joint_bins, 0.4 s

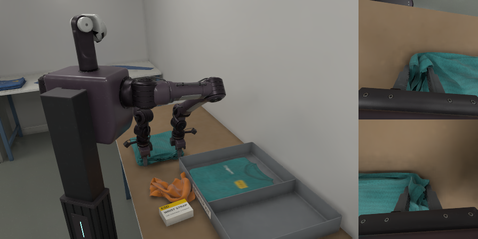R joints 83 49 -121 104 -45 -15 12, 438 -204 818, 15 11 -98, -78 -59 -18, 30. L joints 82 -12 -123 93 -68 -15 144, 315 -53 818, 14 11 -98, 78 60 18, 34. Torso joints 796. Base. Camera -868 -712 1645, 86 32 -40, 33 -94 -5

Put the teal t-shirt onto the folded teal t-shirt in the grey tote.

125 136 127 133 144 122 119 31 127 120 125 125 120 123 136 36 128 128 128 128
